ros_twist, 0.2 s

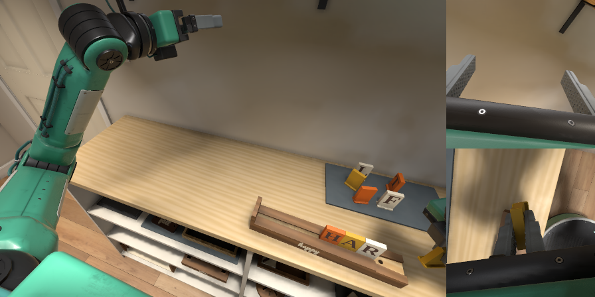R 457 -338 147, 8 -30 -95, -93 -36 3, 11. L 577 259 493, 93 -35 -7, -31 -89 32, 110. Base. Camera 133 30 587, 70 27 -66, 35 -94 0

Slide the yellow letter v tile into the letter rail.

right_twist: {linear: {x: -0.069, y: 0.034, z: -0.013}, angular: {x: 0.01, y: -0.05, z: -0.70}}
right_gripper: {position: 0.000}
left_twist: {linear: {x: 0.000, y: 0.000, z: 0.000}, angular: {x: 0.00, y: 0.00, z: 0.00}}
left_gripper: {position: 0.110}
cmd_vel: {linear: {x: 0.000, y: 0.000}, angular: {z: 0.00}}
